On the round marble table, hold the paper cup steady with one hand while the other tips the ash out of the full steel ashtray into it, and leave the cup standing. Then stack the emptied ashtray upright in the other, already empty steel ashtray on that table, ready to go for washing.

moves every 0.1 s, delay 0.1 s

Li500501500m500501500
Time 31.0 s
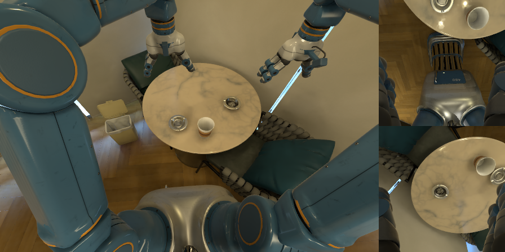C557 R578582353500600500400500492115t500428616i515570617m485570617e576524276 L485582359500600500600500508115t500572616i515429617m485429617e456527287

R500501502500505500500t500505500i500494500m500494500 L501500499501501499500t500496500i500504500m500504500
R500504506500514500500t500511500i500488500m500488500 L502502499503503497500t500495503i500504502m500504502
R499507510501524500500t500511500 L503503499504504496500t500499500i500502500m500502500
R499509513501533500500t500510499i500490499m500490499 L504504499504504495500t500498501i500502501m500502501
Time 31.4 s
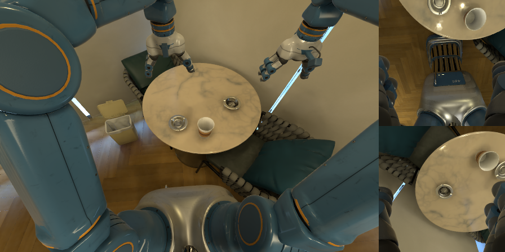C557 R578583355500600500400500507105t500435617i515563618m485563618e576525277 L486582359503600503600497505114t500569617i515432618m485432618e455526286

R499511515501539501500t500510499i500490499m500490499 L505504498506505494500t500491503i500508502m500508502
R499512518502542501500t500511500i500489500m500489500 L506505498507507494500t500499500i500499500m500499500
R499512518502543501500t500511500i500488500m500488500 L506505497508508493500t500495502i500504501m500504501
R498512518501543501500t500512500i500488500m500488500 L507507497509508492500t500504497i500497498m500497498
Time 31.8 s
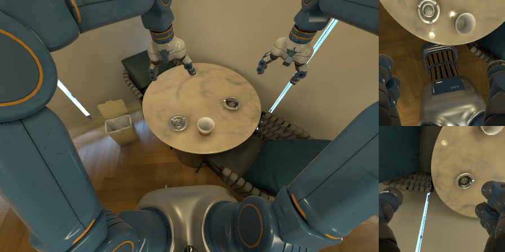C557 R577588362500600502422498562082t500446616i515551617m485551617e575527283 L488585358512599511599488495107t500565618i515435619m485435619e451524282

R498512517501544502500t500511500i500488500m500488500 L508508497511508492500t500499500i500501500m500501500
R499512518501544502500t500512500i500488500m500488500 L509508498512509491500t500494501i500505501m500505501
R500512518501544502500t500512500i500488500m500488500 L509508497512510491500t500502499i500497499m500497499
R499512518502544502500t500512500i500489500m500489500 L509509497512510491500t500499500i500501500m500501500
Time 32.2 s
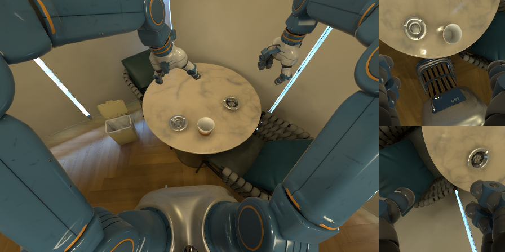C557 R577594371499600504477496597058t500459616i515539618m485539618e573531291 L492588357527593525595478479104t500563618i515437619m485437619e445522276

R498512518502544502500t500505499i500495499m500495499 L509509497513510491500t500505497i500496498m500496498
R498512518501544503500t500502500i500498500m500498500 L509508497514509492500t500504498
R499513517501543503500t500503499i500497499m500497499 L509508497514508492500
R500513518501543503500t500510497i500493498m500493498 L510509497514508492500
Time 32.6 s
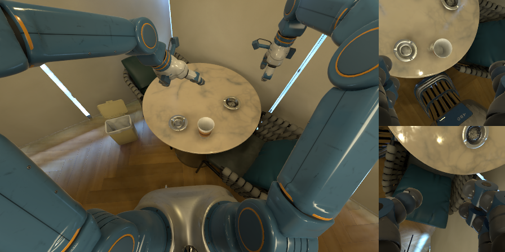C557 R576600379499600506550495586043t500466616i515532617m485532617e570536300 L496593356544581539587472458110t500567616i515434618m485434618e439521271

R499512518501544503500t500503500i500498500m500498500 L509509497514508493500
R498512518501544503500t500504499i500497499m500497499 L509509498515508493500
R498512518501544504500t500497501i500501501m500501501 L509509498515508494500
R499512518501543504500 L509510497515507494500
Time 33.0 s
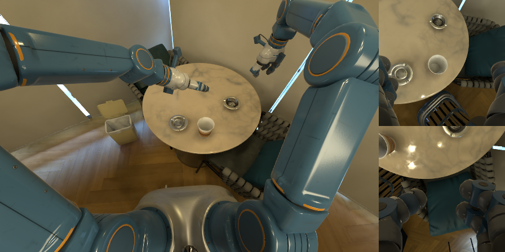C557 R576606388498600508593499536035t500471615i515528616m485528616e566541307 L500597355557566549578475443112t500568616i515434617m485434617e431524272

R499512518501543504500 L510510497516506494500
R498512518501544504500 L508509498516506494500
R499512518501544504500 L508507498516506494500
R500512518501543505500 L509507498516505494500
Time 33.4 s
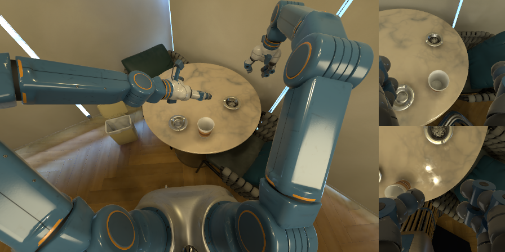C557 R575611395498599510598504479038t500469615i515529617m485529617e563546313 L504601354565550557572483432112t500568616i515434617m485434617e418534279

R499512518501543505500 L509506498514504495500
R499512518500544505500 L508506498513504496500
R499512517500542506500 L507506498511503496500
R499512516501540505500 L505506498509502496500
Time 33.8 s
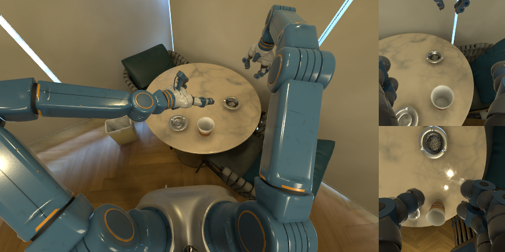C557 R575617404497599512557511419038t500469616i515529617m485529617e559559322 L507604353572532562566494425112t500568616i515434617m485434617e404555290

R500510513501534504500 L505504498508502497500
R500507510501526504500 L504503498507502498500
R500504506500516502500 L503502498505501499500
R499501502500506501500
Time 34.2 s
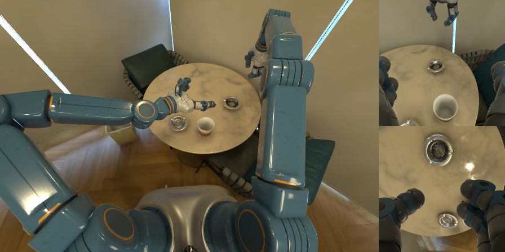C557 R574620409497599514520514403038t500469616i515529617m485529617e559567326 L509606353574523563565500424112t500568616i515434617m485434617e401564294

hold
hold
R500499500500500500500
L500500500
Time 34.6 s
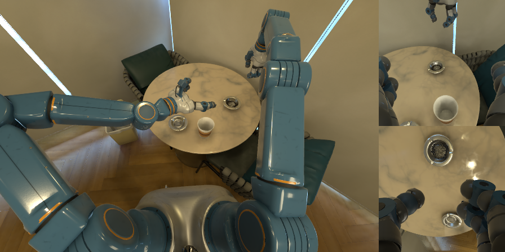C557 R574620409497599514519514403038t500469616i515529617m485529617e559567326 L509606353574523563565500424112t500568616i515434617m485434617e401564294

R501501500
R501503499e501502499 L500503500e500502500
R500507499e501506499 L500508499e500507500
R500512499e500512499 L500512499e500513500
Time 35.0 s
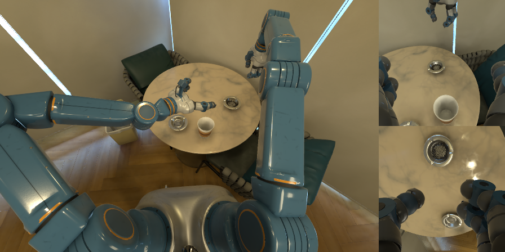C557 R574621409497599514519514403038t500469616i515529617m485529617e559567326 L509606353574523563565500424112t500568616i515434617m485434617e401564294

R500517500e500517500 L500517500e500517499
R500521500e500520500 L500521500e500521501
R500525500e500520500 L500525500e499525502
R500523500e500519500 L500523499e499523501
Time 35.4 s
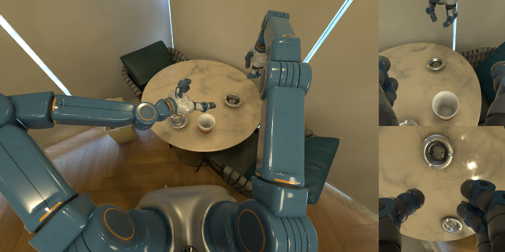C557 R574622409497599514519514403038t500469616i515529617m485529617e559567326 L509607353574523563564500424112t500568616i515434617m485434617e401565295

R500519499e500518500 L500519499e500520500
R500518499e500518500 L500518499e500519500
R500518499e500518500 L500518500e500518500
R500517500e500518500 L500518500e500517499
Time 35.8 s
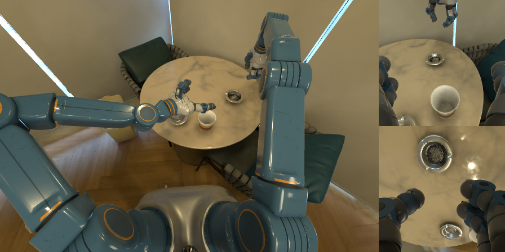C557 R574622409497599514519514403038t500469616i515529617m485529617e559567326 L509608353574523563565500424112t500568616i515434617m485434617e401566295

R500517500e500518500 L500517499e500517499
R500517499e500518500 L500517499e500518500
R500517499e500518500 L500518500e500518500
R500517500e500519500 L500518500e500518500
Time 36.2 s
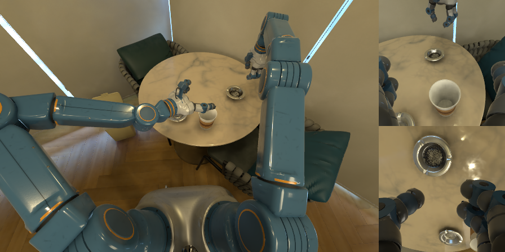C557 R574622409497599514519514403038t500469616i515529617m485529617e559567326 L509608353574523563565500424112t500568616i515434617m485434617e401566295

R500518500e500518500 L500517500e500518499
R500518499e500518500 L500517499e500518499
R500518499e500519500 L500519499e500519500
R500518500e500519500 L500519499e500519500
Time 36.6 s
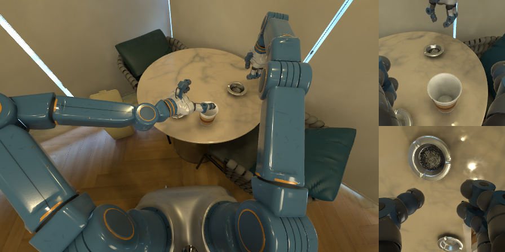C557 R574622409497599514519514403038t500469616i515529617m485529617e559566326 L509607353574523563565500424112t500568616i515434617m485434617e401564295

R500519500e500518500 L500518500e500519500
R500517500e500518500 L500517500e500517500
R500517499e500517500 L500517500e500517500
R500517499e500517500 L500517499e500517499
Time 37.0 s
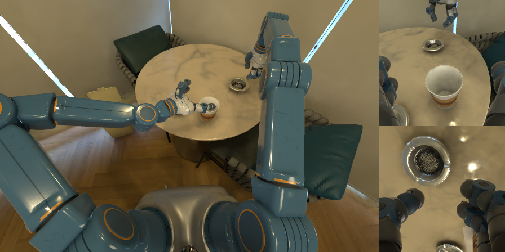C557 R574622409497599514519514403038t500469616i515529617m485529617e559567326 L509608353574523563565500424112t500568616i515434617m485434617e401566295

R500517500e500519500 L500517499e500518499
R500517500e500519500 L500517500e500518500
R500518499e500518500 L500518500e500518500
R500516500e500518500 L501517499e501517499
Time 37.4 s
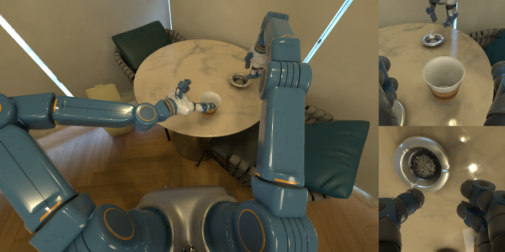C557 R574622409497599514519514403038t500469616i515529617m485529617e559567326 L509607353574523563565500424112t500568616i515434617m485434617e401566295

R500512500e500518500 L500513499e501513497
R500507499e500513500 L500507500e501508497
hold
hold
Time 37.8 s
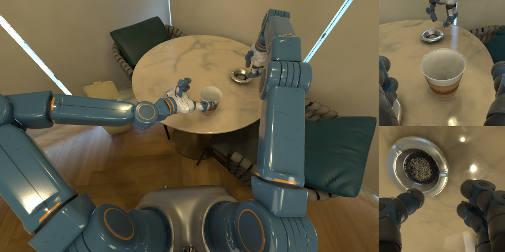C557 R574620409497599514519514403038t500469616i515529617m485529617e559567326 L509606353574523563565500424112t500568616i515434617m485434617e401563294

R500500500
hold
hold
L500500499
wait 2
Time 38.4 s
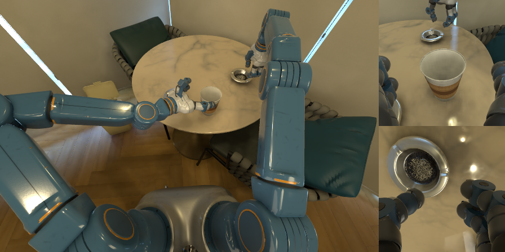C557 R574620409497599514519514403038t500469616i515529617m485529617e559567326 L509606353574523563565500424112t500568616i515434617m485434617e401564294

R500508500 L502508501501500499500t500497500i500503500m500503500
R499517501 L505517503t500497501i500502501m500502501
R499524502 L508526506501500498500t500498500i500502500m500502500
R499527502 L510531508502500498500t500498500i500502500m500502500
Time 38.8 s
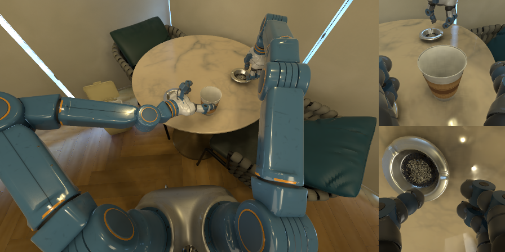C557 R574627409497599514519514403038t500469616i515529617m485529617e559569326 L511612354575520563565500424108t500566616i515435618m485435618e402572299

R499527501 L512530510502500498500t500497501i500503501m500503501
R500524501 L514526511501500498500t500499500i500500499m500500499
R500518500 L516520512
R500513500 L516514513t500501499i500499499m500499499
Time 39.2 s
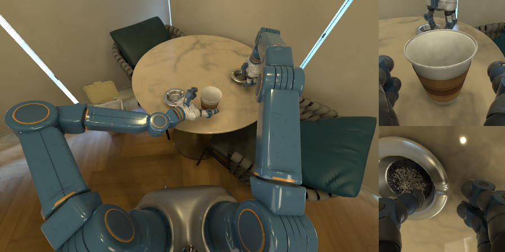C557 R574637410497599514519514403038t500469616i515529617m485529617e559572327 L517624359575517563564500424104t500564616i515437617m485437617e406587307

R500508500 L513509510
R500504500 L510506507
R500502499 L505503504
hold
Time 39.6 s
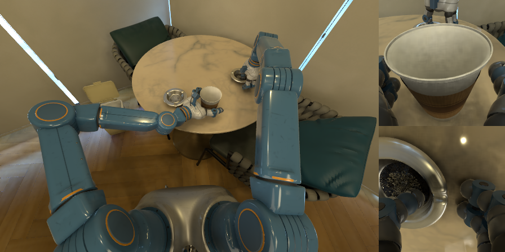C557 R574639410497599514519514403037t500469616i515529617m485529617e558573328 L522627363575517563564500424106t500565616i515436617m485436617e410591311

hold
Ri500501501m500501501 L500499500
hold
hold
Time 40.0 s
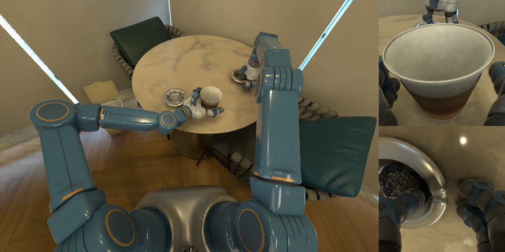C557 R574639410497599514519514403037t500469616i515529617m485529617e559573328 L522627363575517563565500424106t500565616i515436617m485436617e411591311

Ri500502501m500502501
L500499500
R500502500
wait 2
Rt500504500i500495500m500495500 Lt500494500i500506500m500506500
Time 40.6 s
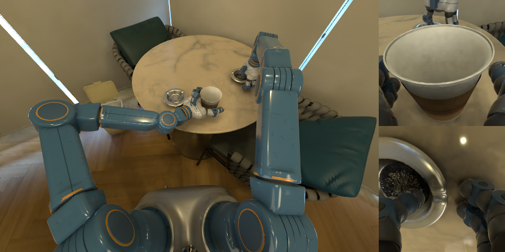C557 R574639410497599514519514403037t500469616i515529617m485529617e559573328 L522627363575517563565500424106t500565616i515436617m485436617e411590311

hold
Rm500495500 Li500506500m500506500
Rt500504500i500495500m500495500 Lt500495500i500506500m500506500
Rt500504500i500495500m500495500 Lt500495500i500506500m500506500
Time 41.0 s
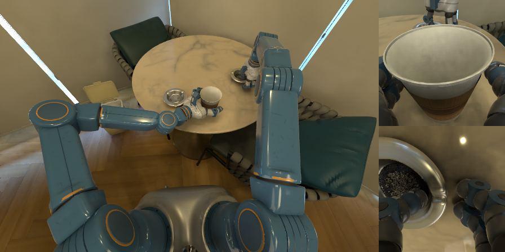C557 R574639410497599514519514403030t500472616i515525617m485525617e559573328 L522627363575517563565500424095t500559616i515442617m485442617e410590311

Rt500504500i500495500m500495500 Lt500495500i500506500m500506500
Rt500504500i500495500m500495500 Lt500495500i500506500m500506500
Rt500504500i500495500m500495500 Lt500495500i500506500m500506500
R500501500t500499500i500495500m500495500 Lt500495500i500506500m500506500
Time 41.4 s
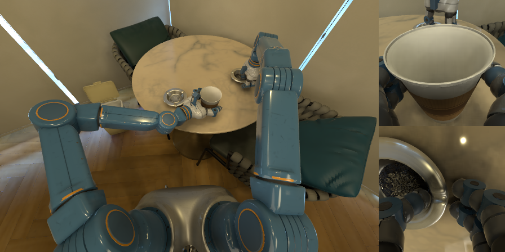C557 R574639410497599514519514403021t500476616i515520617m485520617e559573328 L522627363575517563565500424083t500554616i515448617m485448617e410590311

Ri500495500m500495500 Lt500495500i500506500m500506500
Ri500495500m500495500 Lt500498500i500502500m500506500
Ri500501500m500494503 Lt500500501m500506500
Rm500494502 Lt500499500m500500501
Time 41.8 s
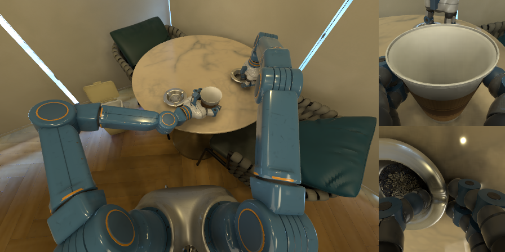C557 R574639410497599514519514403017t500475616i515515618m485514618e559573328 L522627363575517563565500424076t500552616i515451617m485454617e410590311

Ri500502500m500493501 Lt500496500i500503500m500501500
Rt500503499i500496499m500496498 Lt500494500i500504500m500501500
Rt500510496i500490496m500494494 Lm500503500
Rt500517491i500486492m500489490
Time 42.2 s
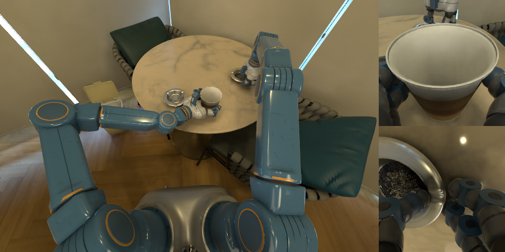C557 R574639410497599514519514403013t500475615i515514617m485509619e559573328 L522627363575517563565500424074t500550616i515452617m485454617e411590311

Rt500517491i500487492m500488490
Rm500486491 Lm500503500
Rt500513493i498487492 Li500504500
R500501499t500508496i499492496m501488495
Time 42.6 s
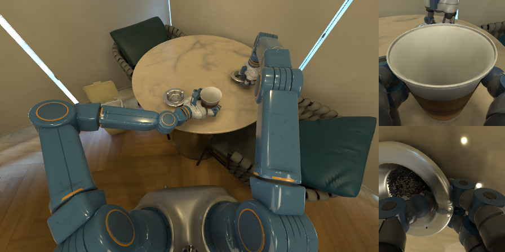C557 R574639410497599515519515403000t500485611i516507613m484506616e559573328 L522627363575517563565500424073t500549616i515453617m485455617e411590311

hold
Rm501488494
Rm501486493
hold
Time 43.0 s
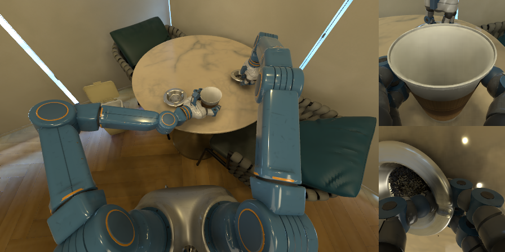C557 R574639410497599515519516403000t500485611i517506613m483508619e559572328 L522627363575517564565500424072t500549616i515453617m485455617e411590311

hold
Rt500508496m502483490
hold
hold
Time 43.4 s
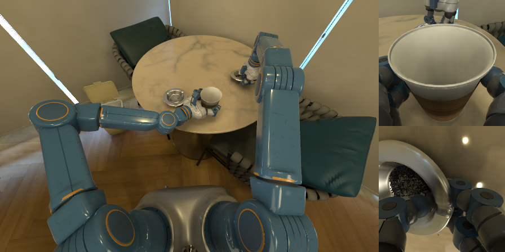C557 R574639410497599515519516403000t500484611i516505613m483509620e559572328 L522627363575517563565500424072t500549616i515453617m485455617e411590311

hold
hold
hold
hold
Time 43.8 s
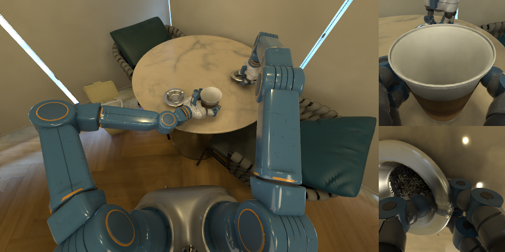C557 R574639410497599516519516403000t500484611i516505613m483509620e559572328 L522627363575517563565500424072t500549616i515454617m485456617e411590311

Lt500496500m500503500
hold
hold
hold
hold
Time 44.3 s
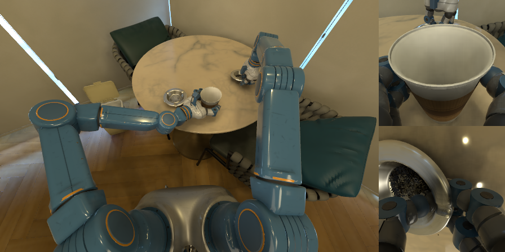C557 R574639410497599516519516403000t500484611i516505613m483509620e559572328 L522627363575517563565500424071t500548616i515454617m485456618e411590311

Li500504500
hold
hold
hold
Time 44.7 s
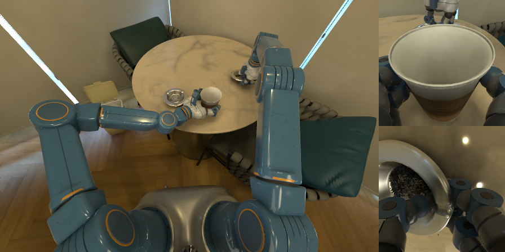C557 R574639410497599516519516403000t500484611i516505613m483509620e559572328 L522627363575517563565500424070t500548616i515454617m485456618e411590311

R501504499499500499500
R502502499502500500500 L500501501
R501500499505501501500
R501496499508501502500
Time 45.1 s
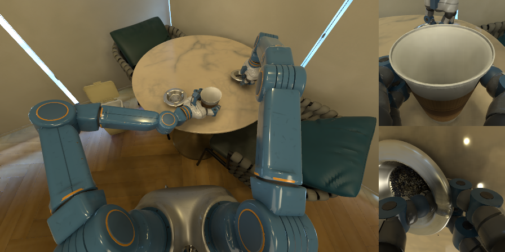C557 R574639410497598518520518404000t500484611i516505613m483508620e559569327 L522627363575517563565500424070t500548616i515454617m485456618e411590311

R501493498511501502500 L501500499
R501490498514500503500t500509496i499495498m502486491
R500487498516500503500t500509496i499492501
R500482498517500503500i500491500
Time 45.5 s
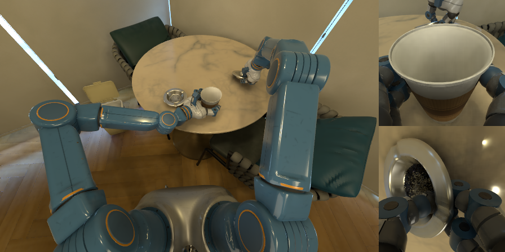C557 R574635410492592538518538409000t500486611i515504613m483501616e562554318 L522627363575517563565500424070t500548616i515454617m485457618e411591311

R500480498516500503500i500490497m502489492
R501480498515500503500t500511494i500488493m502488492
R501481499515500503500
R501484499512500502500t500514492i499487491m502486490
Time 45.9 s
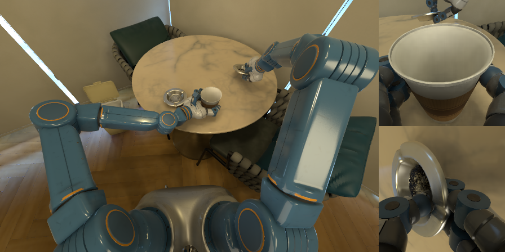C557 R574627409489580559516560421000t500485613i516503617m483502617e570545309 L522627363575517563564500424070t500548616i515454617m485457618e411591311

R501488499508500502500
R500493499505500501500
hold
hold
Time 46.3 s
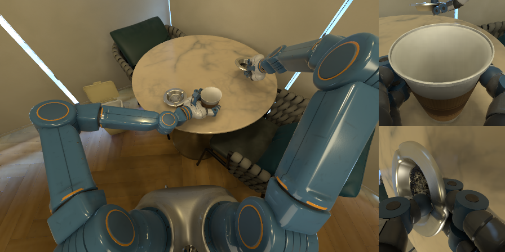C557 R574623409488573567514568428000t500485614i516502616m483501616e574544306 L522627363575517563564500424070t500548616i515454617m485457618e411591311

hold
hold
hold
hold
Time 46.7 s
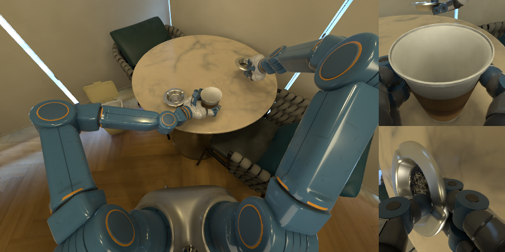C557 R574623409488573567514568428000t500485614i516502616m483501616e575544306 L522627363575518563565500424070t500548616i515454617m485457618e411590311

hold
hold
hold
hold
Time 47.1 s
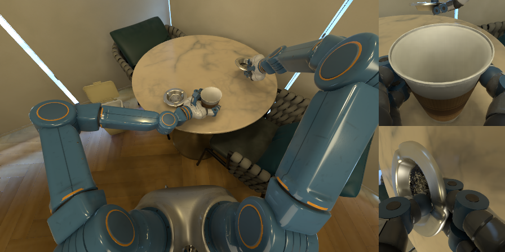C557 R574623409487573567514568428000t500485614i516502616m483501616e575544306 L522627363575517563565500424070t500548616i515454617m485457618e411590311

hold
hold
hold
hold
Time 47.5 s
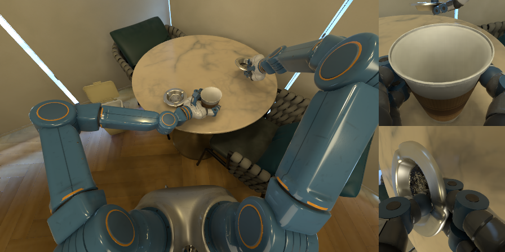C557 R574623409487573567514568428000t500485614i516502616m483501616e575544306 L522627363575517563565500424070t500548616i515454617m485457618e411591311

hold
hold
hold
hold
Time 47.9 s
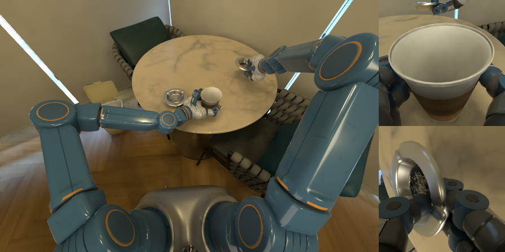C557 R574623409487573567514568428000t500485614i516502616m483501616e575544306 L522627363575517563565500424070t500548616i515454617m485457618e411591311

hold
hold
hold
hold
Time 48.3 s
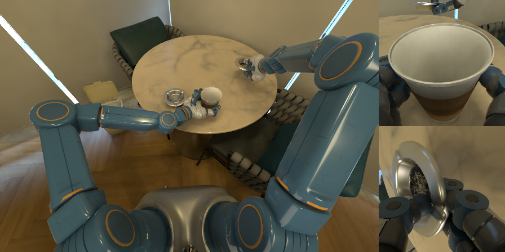C557 R574623409487573567514568428000t500485614i516502616m483501616e575544306 L522627363575517563565500424070t500548616i515454617m485457618e411591311

hold
hold
hold
hold
hold
